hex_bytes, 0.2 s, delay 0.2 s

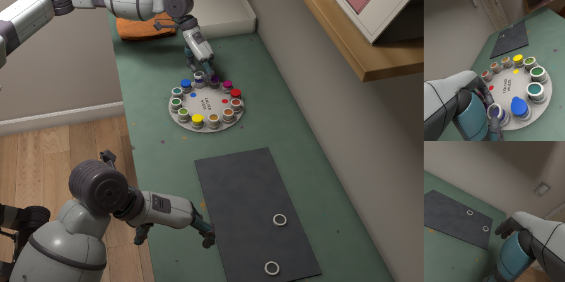R -80 861 495, 0 100 0, 100 0 6, 119, tips 21 -14 152, 30 130 154, 6 130 155. L -36 1035 1243, 2 100 -2, -69 3 72, 16, tips 25 -33 134, 27 -82 135, 9 -56 78. Base. Camera 1088, 0 74 67, 100 0 0

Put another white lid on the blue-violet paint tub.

8008008008008008000008008008008008008008008008008057FF804800800800FCD800800800800800800800800800800800800
